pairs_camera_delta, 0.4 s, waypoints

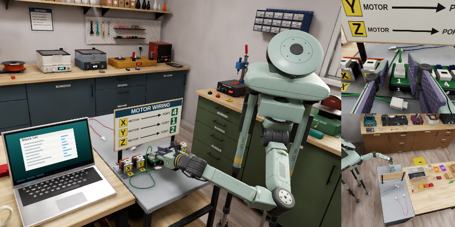R -62 183 1173, -67 -11 74, 74 -20 64, 34. Base. Camera 704, 9 -92 -38

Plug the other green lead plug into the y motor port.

position x=+12 y=-10 z=-24 rotation rx=-4.4 ry=-18.6 rz=-16.9 grip=+10 | base forward=+0 left=+0 turn_left=+0.0
